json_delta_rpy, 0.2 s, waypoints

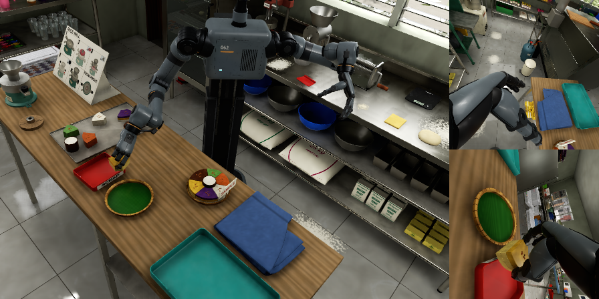R 461 -529 109, 2 -54 -84, 99 -9 8, 35, tips 17 10 124, 26 77 125, 6 44 64, -13 42 57. L 513 305 430, 32 -70 -64, -61 -67 42, 96, tips 17 13 122, 29 -106 123, 6 -107 125, -18 -107 121. Base. Camera 1587 -309 1188, -73 15 -67, 12 99 9

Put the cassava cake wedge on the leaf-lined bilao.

{"right": {"position": {"x": 61.5, "y": 32.4, "z": -22.5}, "rotation": {"roll": 0.4, "pitch": -0.3, "yaw": 5.2}, "grip": 0.21, "thumb": {"thumb_x": 2.1, "thumb_y": 15.2, "thumb_z": -1.1}, "index": {"index_x": -1.0, "index_y": -13.7, "index_z": -2.0}, "middle": {"middle_x": 0.0, "middle_y": 0.0, "middle_z": -0.1}, "ring": {"ring_x": 0.2, "ring_y": -0.8, "ring_z": 0.4}}, "left": {"position": {"x": -0.3, "y": 0.4, "z": -0.2}}, "base": {"forward": 0.2, "left": 0.0, "turn_left": 0.0}}
